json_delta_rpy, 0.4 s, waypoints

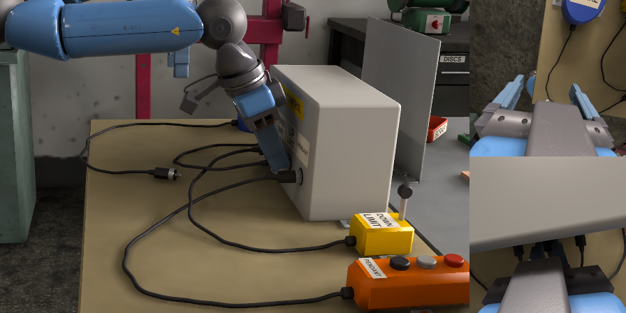R 683 -314 923, 42 -1 -91, -2 -100 0, 19. L 582 92 981, 0 0 -100, 0 -100 0, 94. Base. Camera 413 -1226 1250, 21 92 -33, 98 -20 5

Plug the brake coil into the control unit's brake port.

{"right": {"position": {"x": -1.9, "y": 0.3, "z": 0.6}, "rotation": {"roll": 0.1, "pitch": 0.0, "yaw": 0.1}, "grip": 0.41}, "left": {"position": {"x": -0.7, "y": 0.3, "z": 0.2}, "rotation": {"roll": 0.0, "pitch": -0.1, "yaw": 0.0}}, "base": {"forward": -0.2, "left": 0.0, "turn_left": 0.0}}
